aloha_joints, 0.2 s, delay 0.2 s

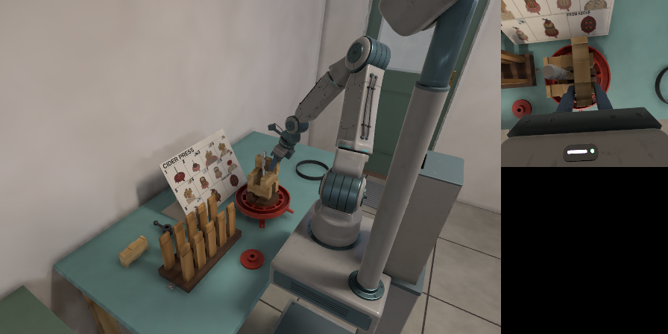R joints 85 27 48 133 -26 12 -18, 404 -245 230, 37 0 -93, -1 -100 0, 37. Torso joints 596. Base. Camera -82 738 894, 45 -72 -53, -85 -53 1
[1.478, 0.478, 0.836, 2.324, -0.452, 0.211, -0.312, 0.33, 0.596, 0.000, 0.000, 0.000]

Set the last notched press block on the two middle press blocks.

[1.654, 0.423, 1.013, 2.334, -0.374, 0.298, -0.370, 0.33, 0.596, 0.000, 0.000, 0.000]
